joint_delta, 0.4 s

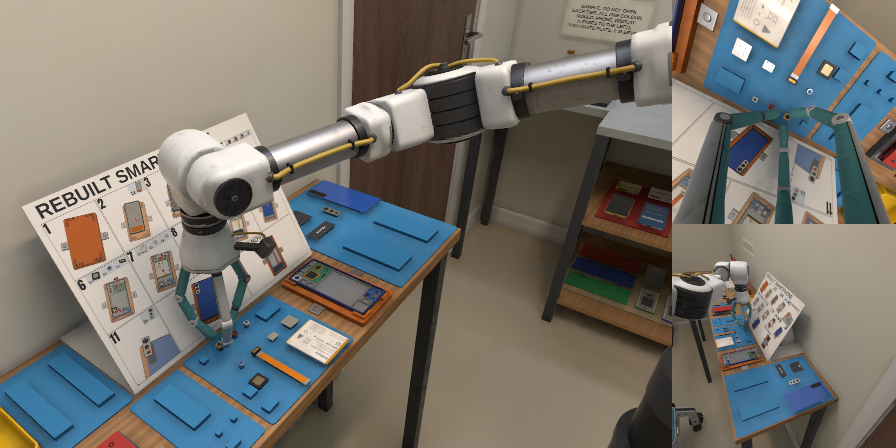R joints 70 1 -86 71 69 -86 -18, 606 116 28, 0 0 -100, 6 100 0, 17, tips 0 -15 200, 13 8 199, -13 7 200. Torso joints 421. Base. Camera 149 524 612, 44 -72 -54, -85 -53 1

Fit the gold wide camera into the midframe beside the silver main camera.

R495499497495495507498501t500500500i500500500m500500500 B500500500
